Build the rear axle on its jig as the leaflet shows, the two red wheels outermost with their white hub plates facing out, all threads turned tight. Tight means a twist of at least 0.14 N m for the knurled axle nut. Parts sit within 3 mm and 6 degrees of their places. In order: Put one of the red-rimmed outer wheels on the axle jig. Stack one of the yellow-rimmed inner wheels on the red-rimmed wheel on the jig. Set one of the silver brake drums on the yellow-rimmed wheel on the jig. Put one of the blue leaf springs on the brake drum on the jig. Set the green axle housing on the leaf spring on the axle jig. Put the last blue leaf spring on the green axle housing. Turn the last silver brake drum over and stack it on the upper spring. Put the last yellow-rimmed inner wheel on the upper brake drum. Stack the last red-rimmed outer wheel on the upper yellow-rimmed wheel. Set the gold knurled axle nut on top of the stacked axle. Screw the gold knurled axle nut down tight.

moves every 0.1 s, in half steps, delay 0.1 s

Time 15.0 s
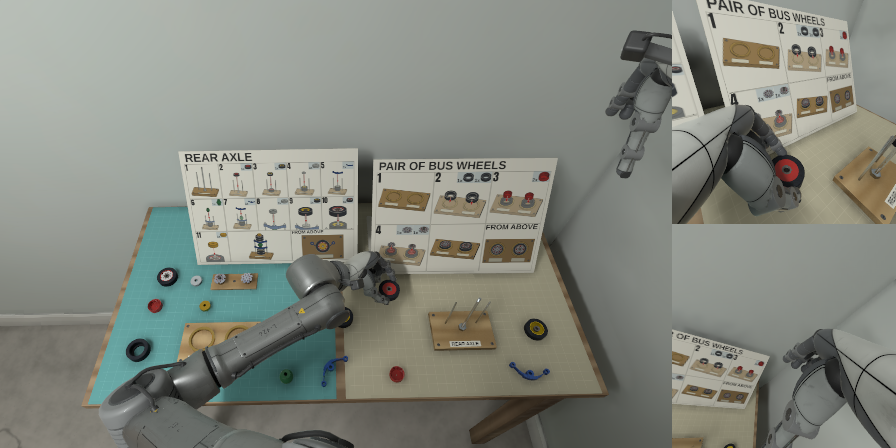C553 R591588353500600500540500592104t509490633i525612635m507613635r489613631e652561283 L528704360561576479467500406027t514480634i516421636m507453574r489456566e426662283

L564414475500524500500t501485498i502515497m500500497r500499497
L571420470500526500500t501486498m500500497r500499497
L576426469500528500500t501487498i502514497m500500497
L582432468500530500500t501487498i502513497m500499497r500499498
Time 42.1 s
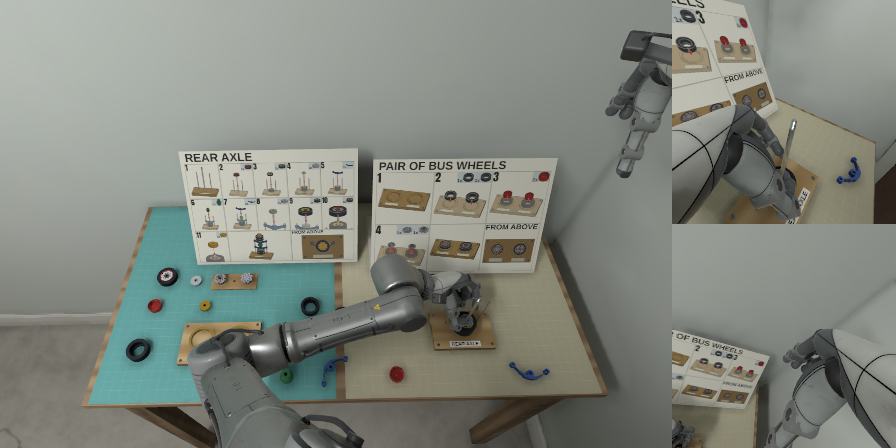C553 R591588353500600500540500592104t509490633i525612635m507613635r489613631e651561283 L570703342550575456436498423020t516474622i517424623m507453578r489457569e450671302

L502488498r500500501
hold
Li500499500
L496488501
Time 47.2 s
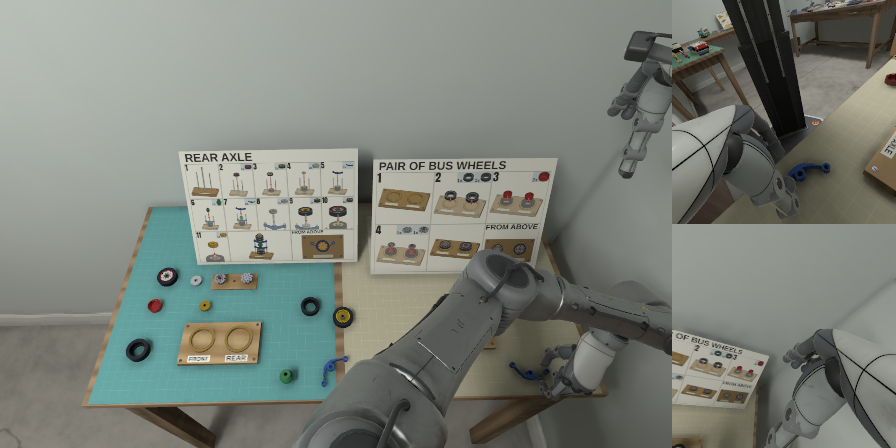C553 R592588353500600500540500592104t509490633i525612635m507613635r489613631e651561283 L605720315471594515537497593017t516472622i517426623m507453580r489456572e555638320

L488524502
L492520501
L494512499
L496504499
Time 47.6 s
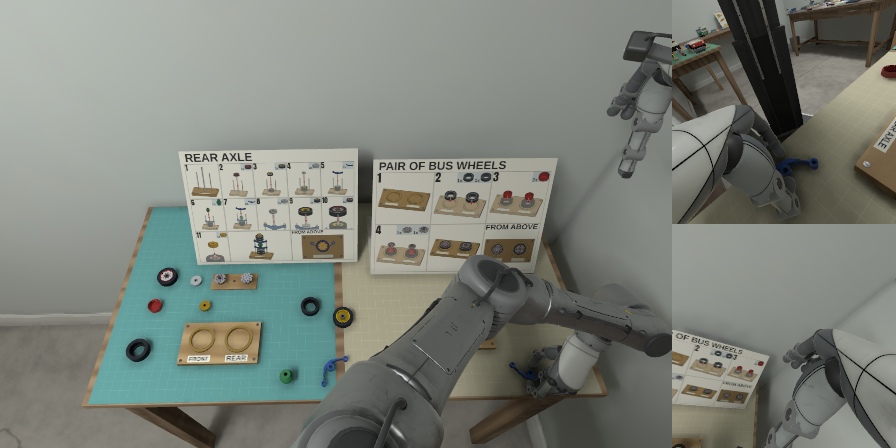C553 R592588353500600500540500592104t509490633i525612635m507613635r489613631e651561283 L602725316470594514536497593017t516472622i517426623m507453580r489456572e553641320

L498500498
Lt500497500i500503500
L498500500t501493500i501506501
Lt502490500i501509501
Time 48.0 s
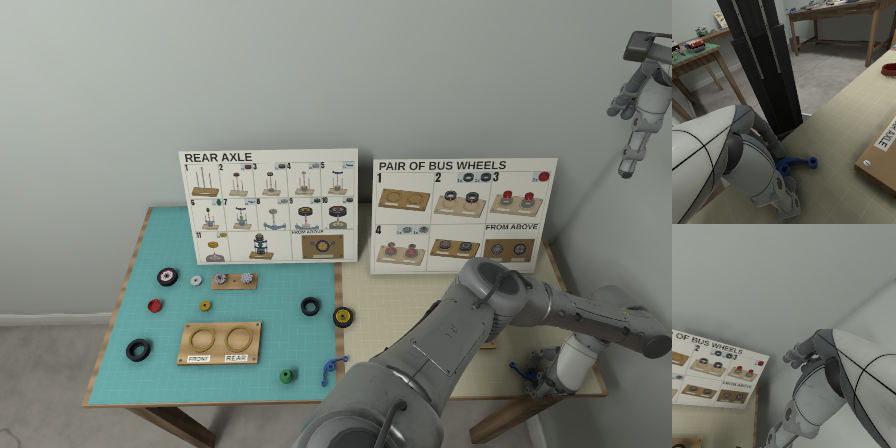C553 R592588353500600500540500592104t509490633i525612635m507613635r489613631e651561283 L602726316471594514537497593016t516472622i518427623m507453580r489456572e553641319

Lt500498500i500501500r500500499
Lt500495499i500505499m500500498r500500498
Lt500493498i501507497m500500496r500500497
Lr500500497
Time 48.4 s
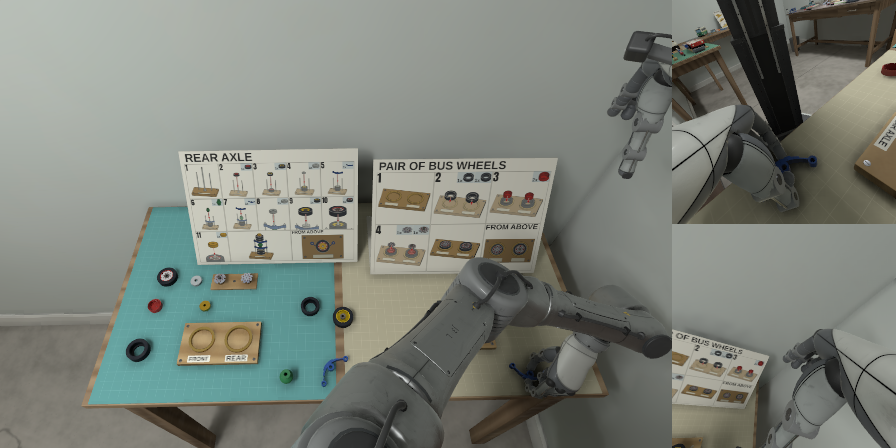C553 R592588353500600500540500592104t509490633i525612635m507613635r489613631e651561283 L602726316471594514537497593007t517466622i518431623m507453580r489456571e553641319

Lt500493498i501507498m500500497r500500497
Lt500493498m500500497r500500497
Lt500493498i501508498m500500497r500500497
Lt500493498m500500497r500500497
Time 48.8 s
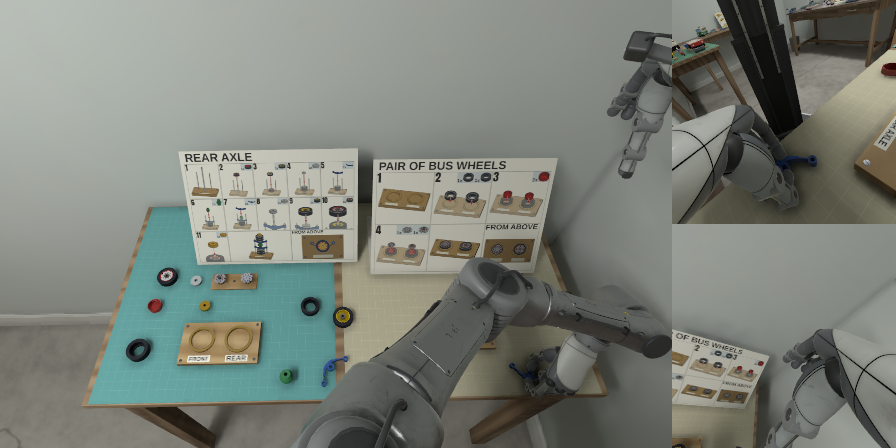C553 R592588353500600500540500592104t509490633i525612635m507613635r489613631e651561283 L602726316471594515537497593005t517464622i518433623m507453575r489456567e553641319

L498492500t500493498m500500497r500499497
L498480500
L496458499t500494498i501506497m500500497r500499497e493474521
L494434499t500496499i501504498r500499498e487460532
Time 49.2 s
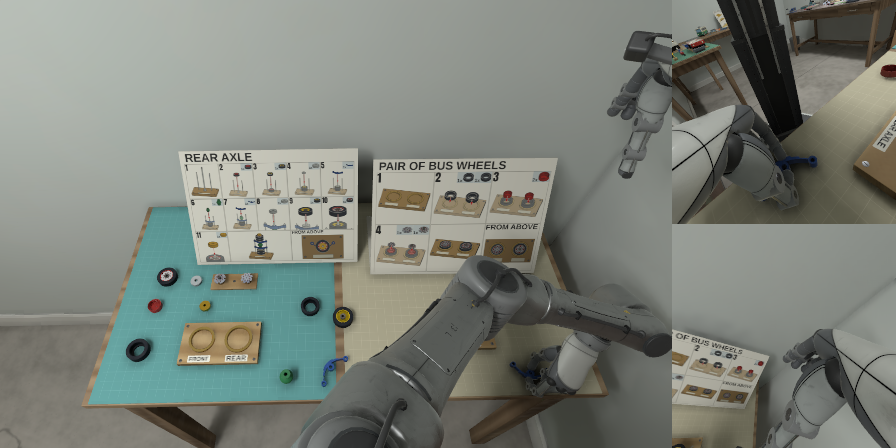C553 R592588353500600500540500592104t509490633i525612635m507613635r489613631e651561283 L602724317471594515536497593005t517464622i518433624m507453572r489456563e553641320

L487416504500498500500t500497499i501503498m500499499r500499499e476456541
L478402513500494500500t500496499i501504498e464448549
L466396525500492500500t500495499i501505498m500499500
L454400534498490502500t500494498i500506498m500499499
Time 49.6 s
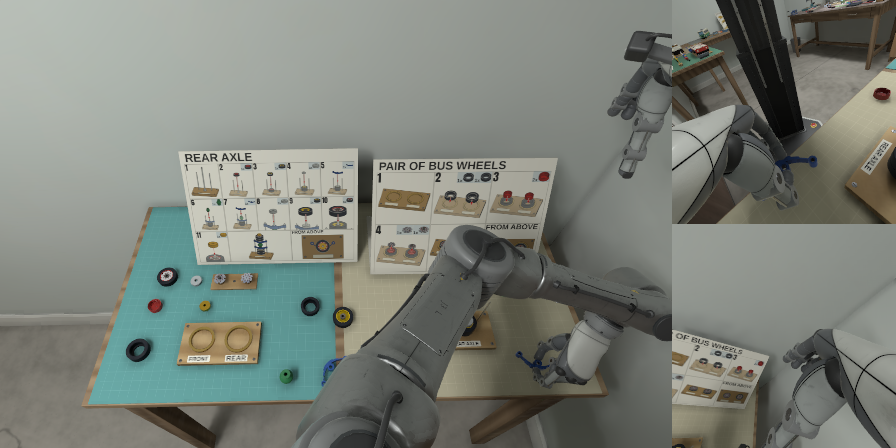C553 R592588353500600500540500592104t509490633i525612635m507613635r489613631e652561283 L600708318471595515535496594006t517464622i519433623m507452570r489454562e546631330

L445408540498488502500t500493498i501507498r500499499
L440412546500486502500t500493497i501508497m500500498
L434426549500484502500t500493498e429452540
L429446552498486502500t500493498e428456534
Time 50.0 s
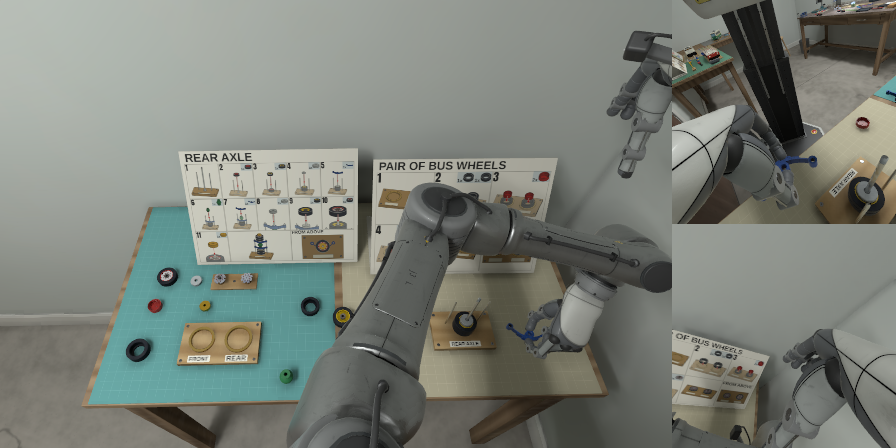C553 R592588353500600500540500592104t509490633i525612635m507613635r489613631e652561283 L590688326470595513528496596006t517464622i518433623m507451569r489454561e532620341

L429468554498486502500t500493498e437454527
L434488551498488502500e447466518
L443500542500490502500e456484511
L459504530t500495499i501505498
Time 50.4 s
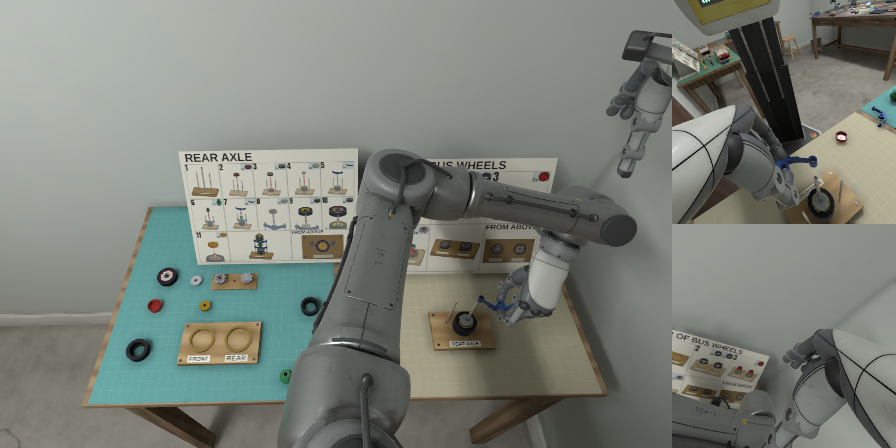C553 R592588353500600500540500592104t509490633i525612635m507613635r489613631e652561283 L575681337469595509518497598006t517464622i518433623m507452568r489453561e517610347

L477502517500496500500t500497499i501503499m500500501
L491500505t500497499m500500503r500501502
Lt500497499
Lt500497499m500501503r500501502
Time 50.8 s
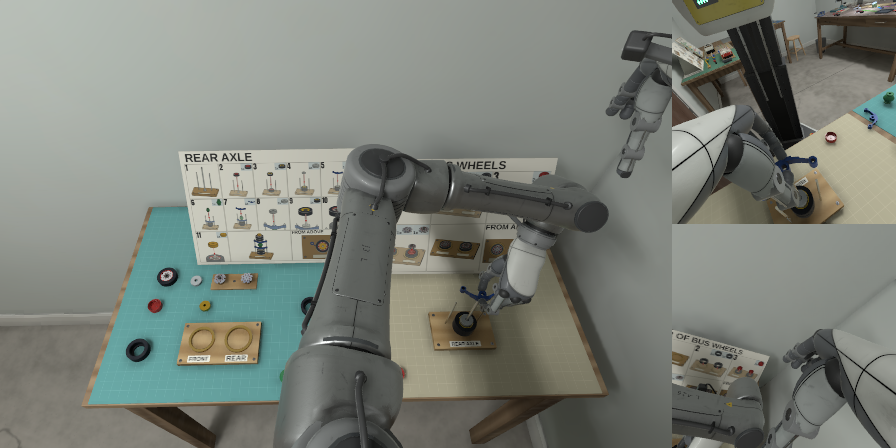C553 R592588353500600500540500592104t509490633i525612635m507613635r489613631e652561283 L569682342469595508515497599006t517465622i519433624m507452569r489454561e511610348

hold
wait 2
L501498496
L503498496
hold
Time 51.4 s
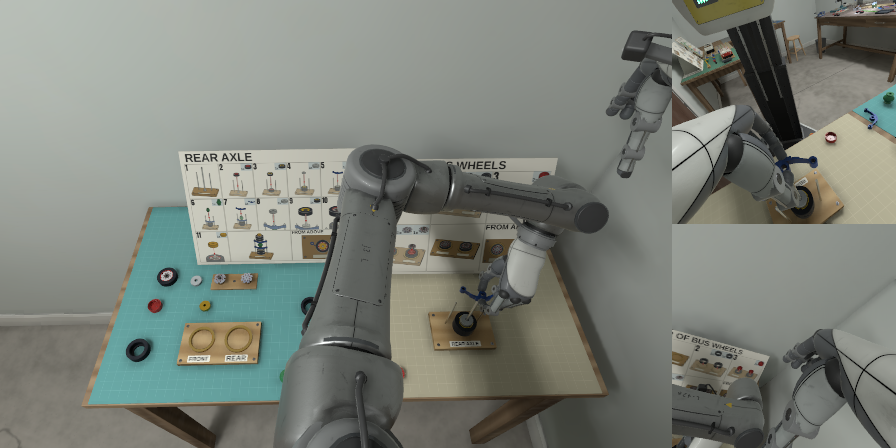C553 R592588353500600500540500592104t509490633i525612635m507613635r489613631e652561283 L570682342469595508515497599006t517465622i519433624m507453572r489455563e511610348

hold
hold
L498506500497500504500
L496512499497500506500
L498518498
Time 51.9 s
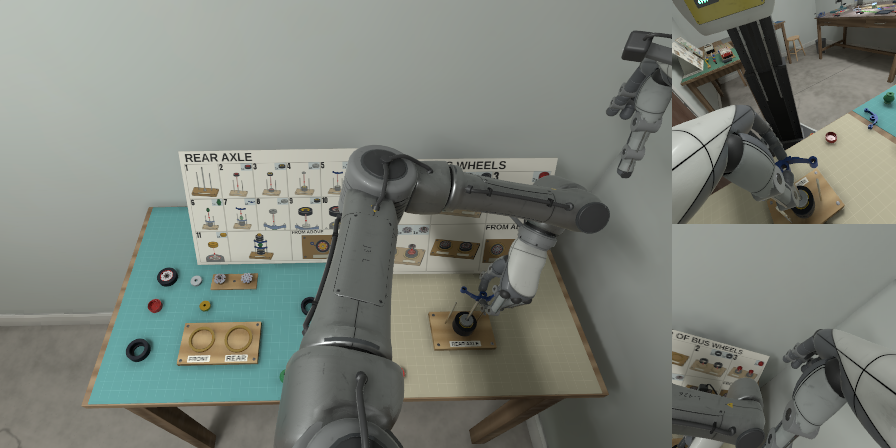C553 R592588353500600500540500592104t509490633i525612635m507613635r489613631e652561283 L570682342468594507515498599006t517465622i519433624m507453572r489455563e512610348

L501520496
L501528496
L498536498
L498538498
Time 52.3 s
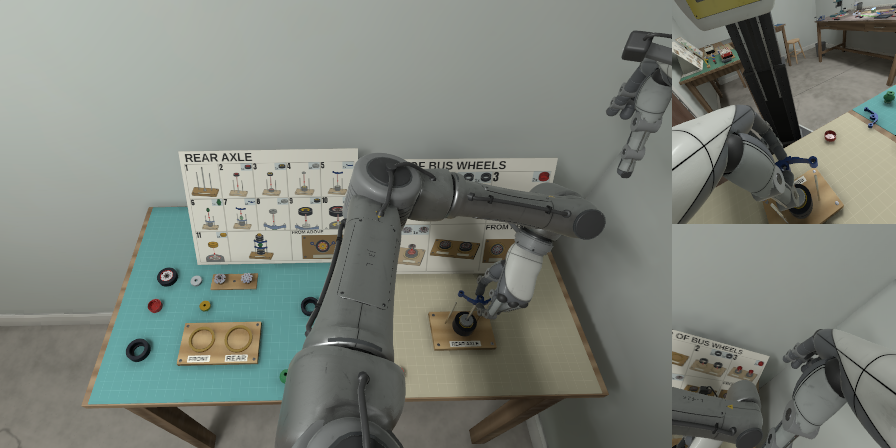C553 R592588353500600500540500592104t509490633i525612635m507613635r489613631e652561283 L570687342466594506515499599006t517465622i519433624m507453572r489455563e514614347

L498534498
L501526496t500496499i500504498r500500501
L501524496
L498532498i500503499e515518494
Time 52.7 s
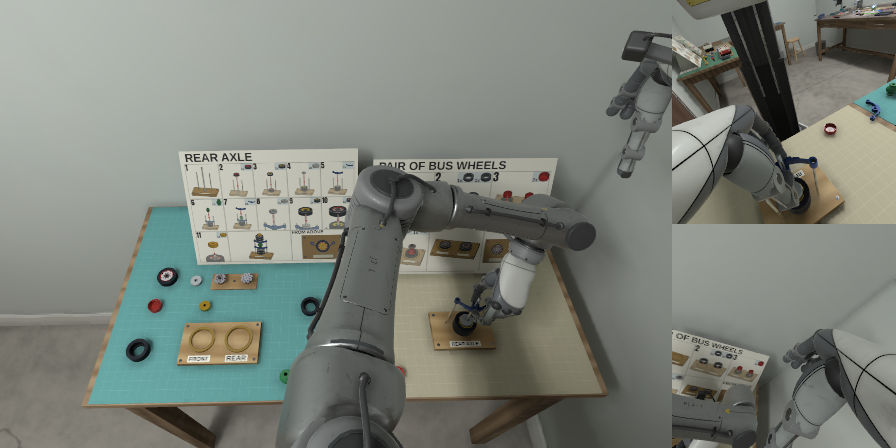C553 R592588353500600500540500592104t509490633i525612635m507613635r489613631e652561283 L569695342466594506515499599006t517465622i519433623m507453572r489455563e515619346

L498544498e518526491
L500550498e518530489
L498552498i501504498
L498540498t501495499i501505498m500499499r500500499
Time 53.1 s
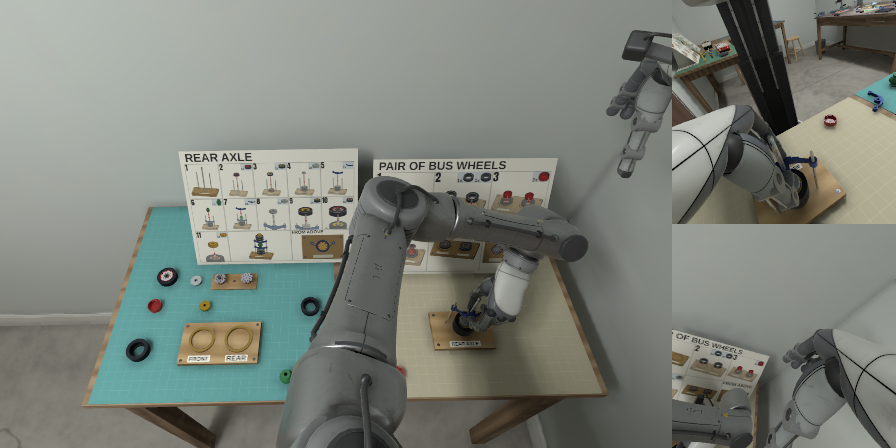C553 R592588353500600500540500592104t509490633i525612635m507613635r489613631e651561283 L569704342466594506515499599006t517465622i518433624m507453572r489455564e517623345

L501526496t501496499i501504498
L498512498t500499500i500501500m500500499
L498504498t500501500i500499500m500501501r500500501
Lr500500501
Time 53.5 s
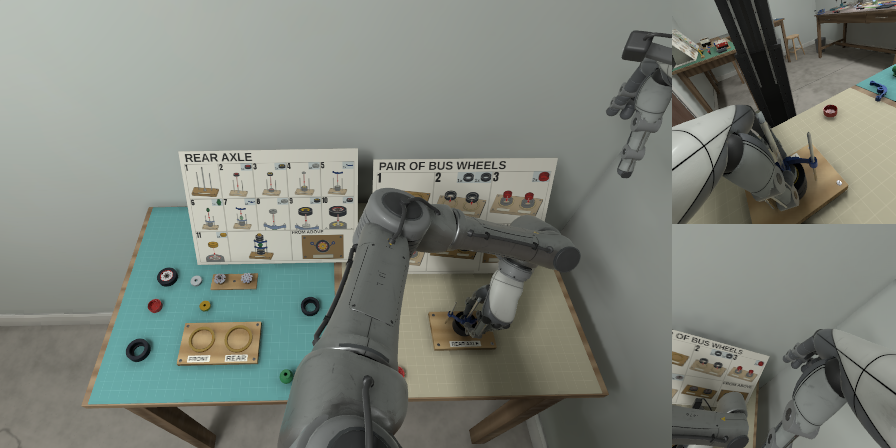C553 R592588353500600500540500592104t509490633i525612635m507613635r489613631e651561283 L569711342466594506515499599006t517465622i519433623m507452571r489455563e518628343

Lt500501500i500499500
Lt500502500i500499500
Lt499504500i499496500
Lt499507500i499495500m500500502r500501502
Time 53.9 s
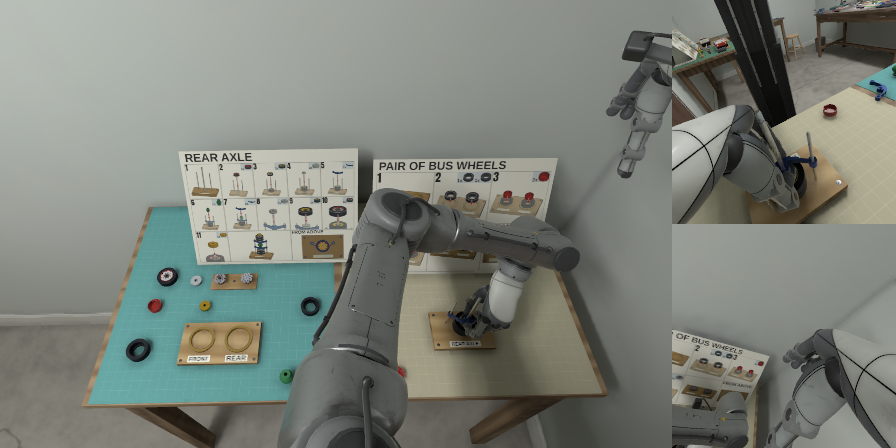C553 R592588353500600500540500592104t509490633i525612635m507613635r489613631e651561283 L569711342466594507515498599008t517466622i518431623m507453572r489455564e518628343

Lt499507500m500500505r500501505
Lt499506500m500500506r500501505
Lt500501500m500500505r500501504
Lt500499500m500500503r500501503
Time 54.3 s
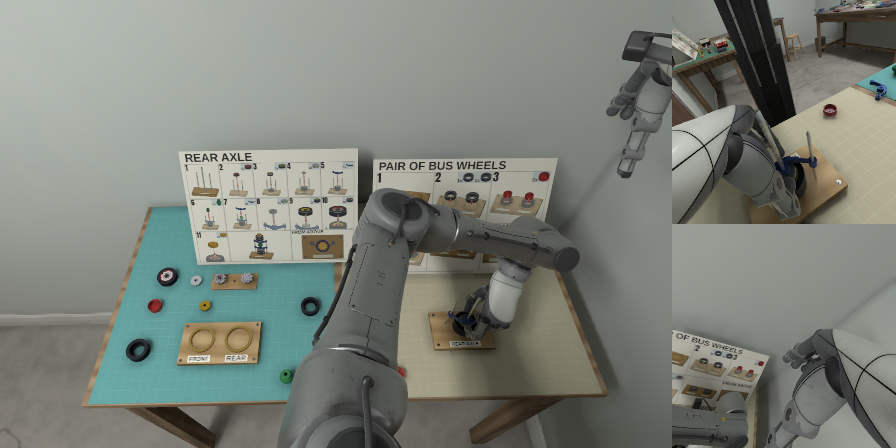C553 R592588353500600500540500592104t509490633i525612635m507613635r489613631e651561283 L569711342466594507515498599017t516473622i517427623m507453576r489456568e518628343

Lm500500502
hold
Lt500499500
L500494498
L500482498
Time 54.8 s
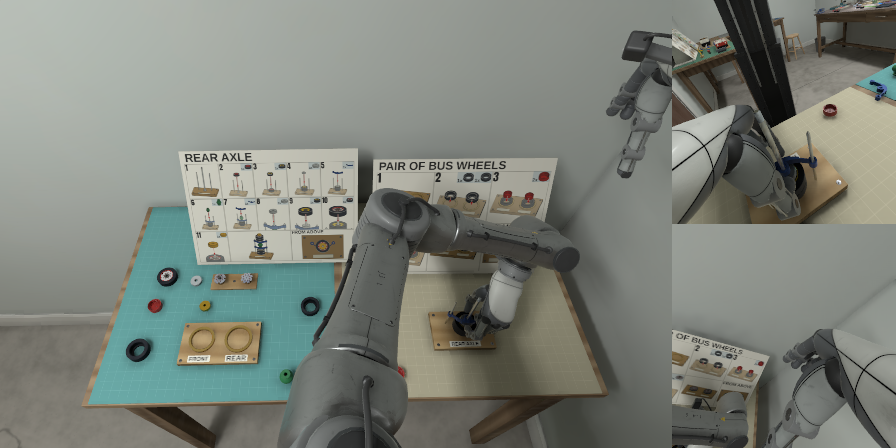C553 R592588353500600500540500592104t509490633i525612635m507613635r489613631e651561283 L569711342466594506515498599017t516472622i517426623m507453580r489457571e518628343

L498466498
L498442498
L498424498
L498414498e494452513
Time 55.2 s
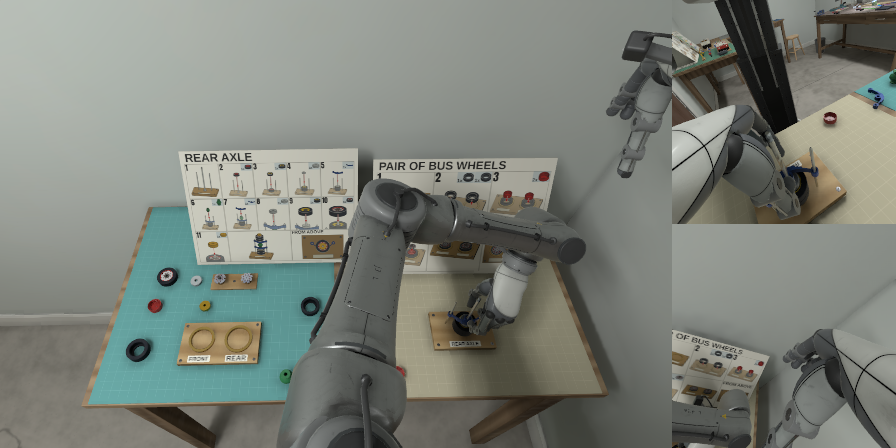C553 R592588353500600500540500592104t509490633i525612635m507613635r489613631e651561283 L569702342467594507515498599016t516472622i517426623m507453580r489457571e516624345

L501414496e496448512
L500416498498500502500e495450509
L500424498t500501500i500499500
L498440498
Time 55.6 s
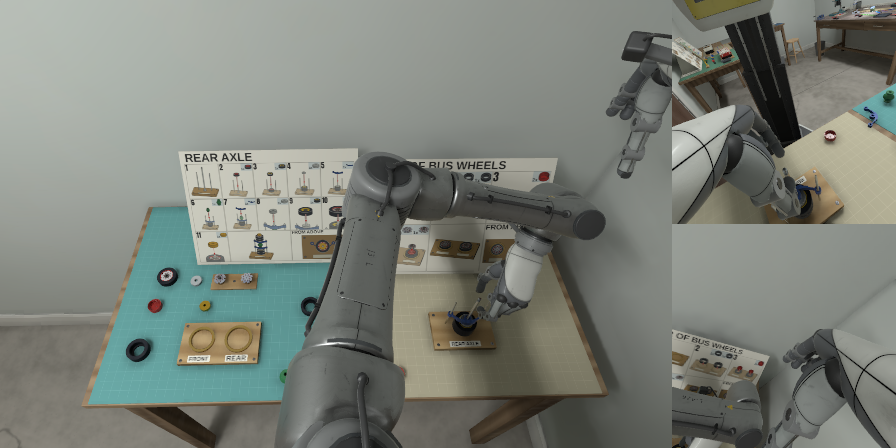C553 R592589353500600500540500592104t509490633i525612635m507613635r489613631e651561283 L569684342467594507515498599016t516472622i517426624m507453580r489457571e513613348

L498460498
L498480498
L500492498500500500500
hold
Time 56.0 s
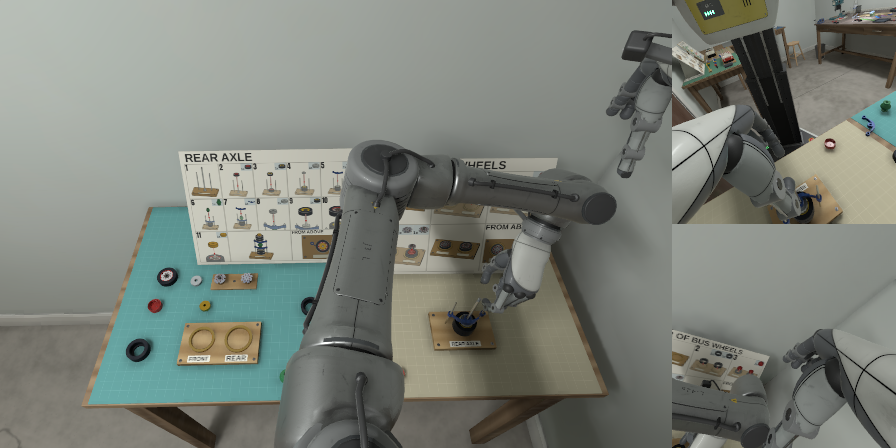C553 R592588353500600500540500592104t509490633i525612635m507613635r489613631e651561283 L569677342466594506515499599017t516473622i517425624m507453580r489457571e512608349

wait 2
L494502497500498500500
L480512497498496500500
L462524498496492501500e465530501
L444536495494488501500e446554498
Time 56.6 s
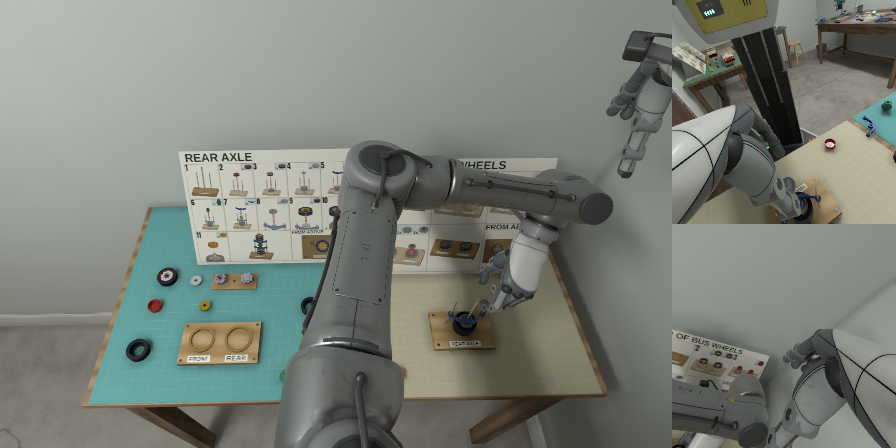C553 R592588353500600500540500592104t509490633i525612635m507613635r489613631e651561283 L568678342466594505514499599017t516473622i517425624m507453580r489457571e510609349

L422548494492486501500e422564494
L403556489491482503500e405570487
L387562485491478505500e390574477
L374562479493474507500e378572465
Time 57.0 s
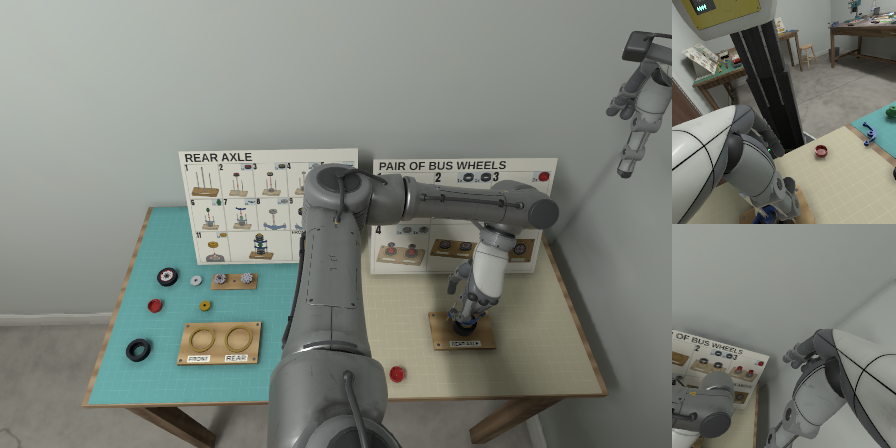C553 R592589353500600500540500592104t509490633i525612635m507613635r489613631e651561283 L552688340465594497503505600018t516473622i517425624m507453580r489457571e494621348

L363562471495474509500e371566454
L356558464496474512500e369558442
L353548457500476514500e373544434
L355538454502476516500e381530431
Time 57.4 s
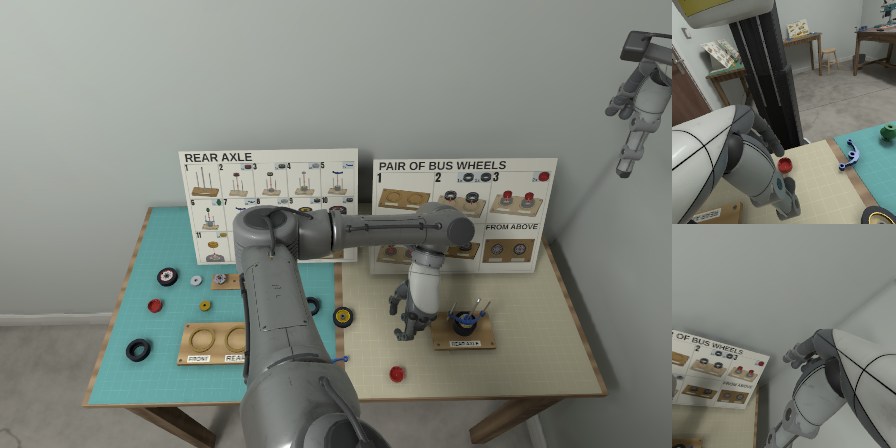C553 R591588353500600500540500592104t509490633i525612635m507613635r489613631e652561283 L524701335462591486484509598018t516473622i517425624m507453580r489457571e465634338

L366528451501478518500e393518431
L378518453501482518500e411506436
L395510458501486518500e426498442
L415502463502490516500e442494453
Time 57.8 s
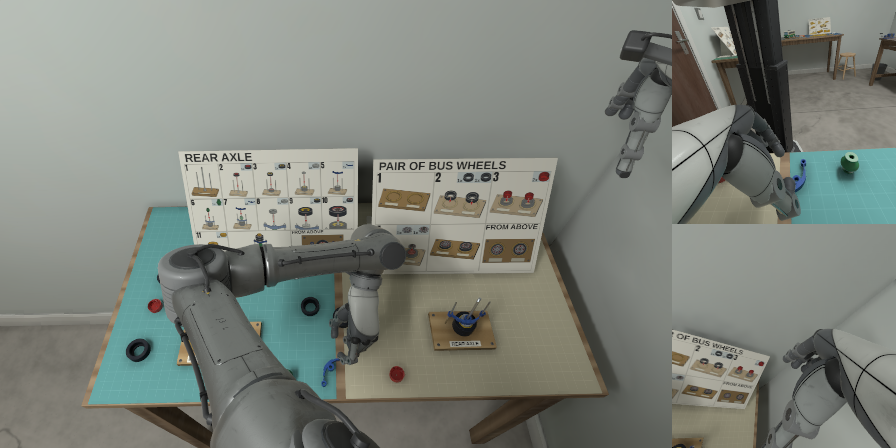C553 R591588353500600500540500592104t509490633i525612635m507613635r489613631e652561283 L494708325454586480468505594018t516473622i517425624m507453580r489457571e441638323

L438498470502494512500e459494465
L461498480501496508500e477496480
L481498489
hold
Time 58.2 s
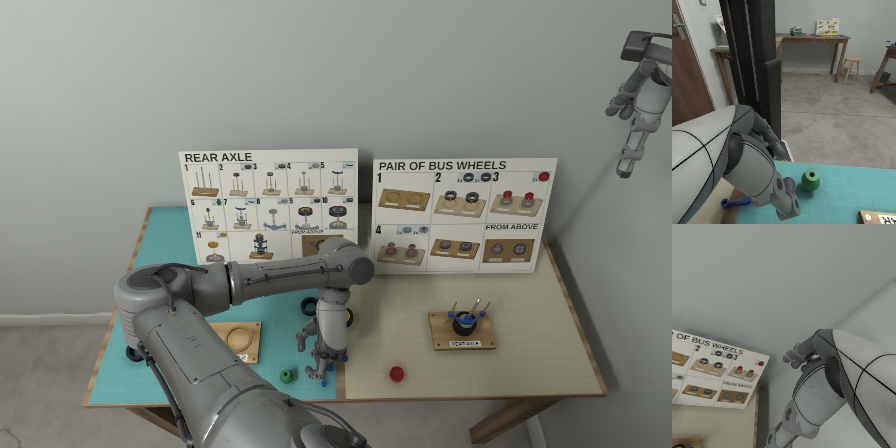C553 R591588353500600500540500592104t509490633i525612635m507613635r489613631e652561283 L479708319448582478462500592018t516473622i517425624m507453580r489457571e430636314

hold
hold
hold
hold
hold
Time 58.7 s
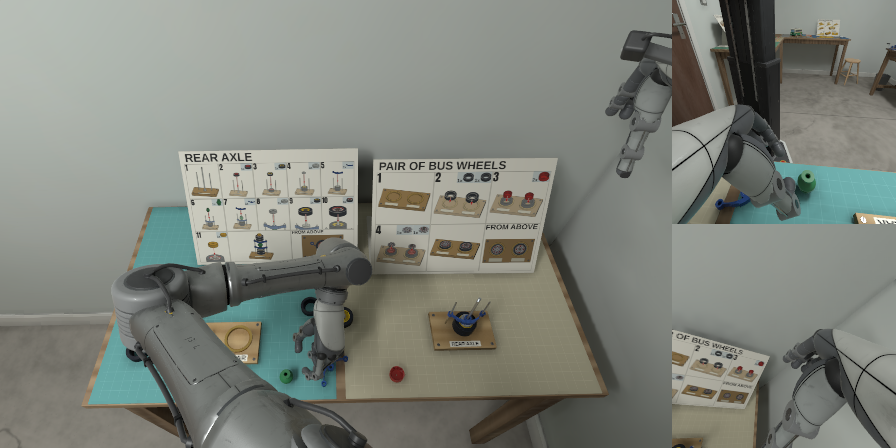C553 R591588353500600500540500592104t509490633i525612635m507613635r489613631e652561283 L478708319447582478462501592018t516473622i517425624m507453580r489457571e430636314

L502498498
hold
L503498496
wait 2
L489506492e499492504
L477516488e493482503
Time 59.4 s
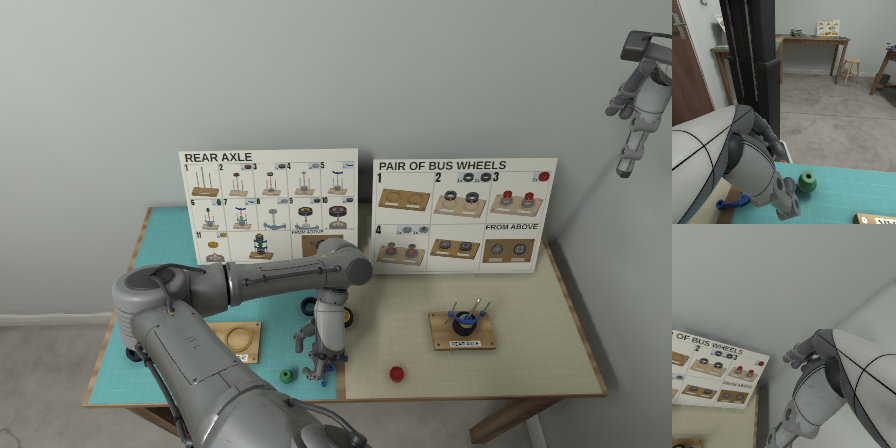C553 R591588353500600500540500592104t509490633i525612635m507613635r489613631e652561283 L479708318447582478462501592018t516473622i517425624m507453580r489457571e430636314

L468526485e490486497
L464530482e488496488
L470530483e490506486
L479526489502500500500e496512489
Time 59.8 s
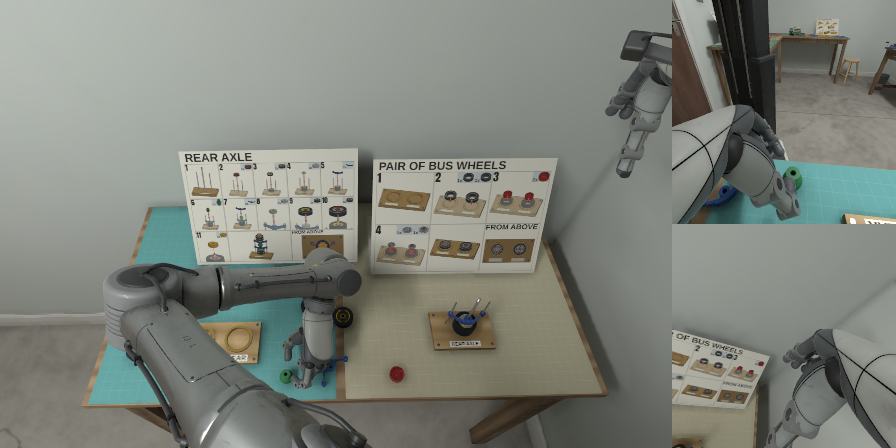C553 R591588353500600500540500592104t509490633i525612635m507613635r489613631e652561283 L472714316447582477462501592018t516473622i517425624m507453580r489457571e428633313

L489522494
L497518495t500499500i500502500
L501512496t501495500i501505500
Lt501492500i501508500
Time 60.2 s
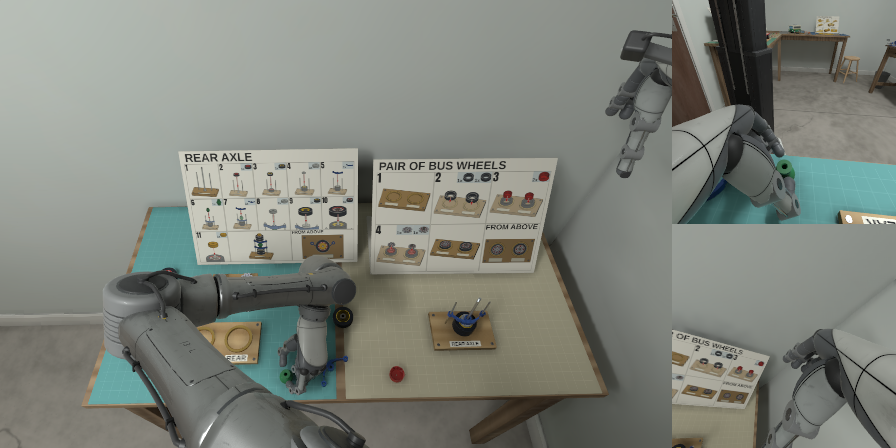C553 R591588353500600500540500592104t509490633i525612635m507613635r489613631e652561283 L470719315447582478462500592017t516472622i517426624m507453580r489457571e427635311

L500500498t502490500i501510500
Lt500499500i500502500
Lt500496499i501505498m500500498r500500498
Lt500493498i501507496m500500496r500500497
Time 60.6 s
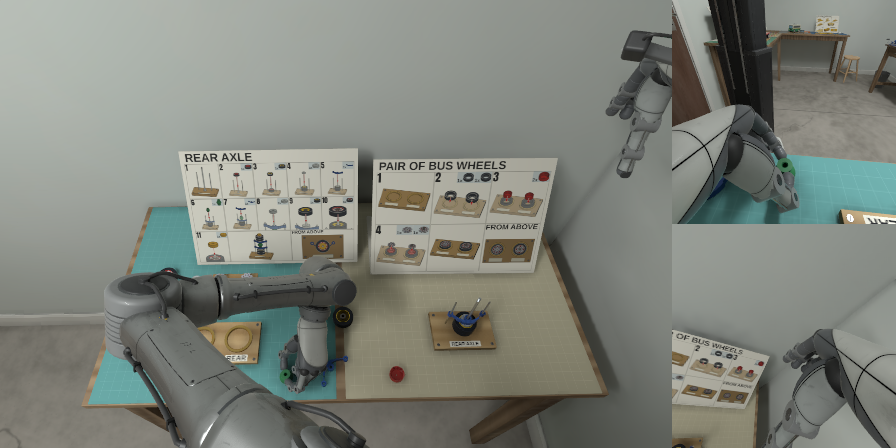C553 R591588353500600500540500592104t509490633i525612635m507613635r489613631e652561283 L470720315447582478462500592008t517467622i518432624m507453580r489457571e427636311

Lt500493498r500500497
Lt501492498i501508497m500500497r500500497
L501492496t500495499i501505499m500500497r500500497
L501482496t500495499m500500497r500500497
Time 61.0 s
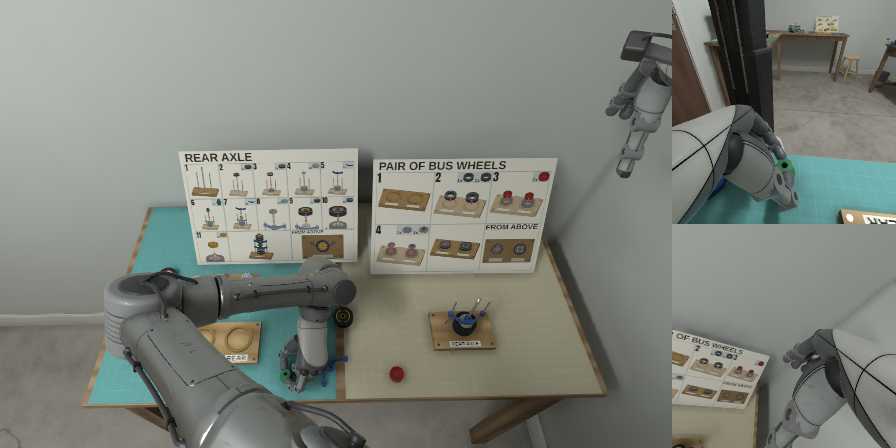C553 R591588353500600500540500592104t509490633i525612635m507613635r489613631e652561283 L470720315447582478462500592006t517465622i518434623m507453575r489457567e427636311

L508466501500496500500t500494498i501505498m500500497r500500497
L521454505500488500500t500492498i501508497m500500497r500499497
L541446510500476500500t501494498i501507497m500500497r500499497
L564446518500464500500t500493498m500500497
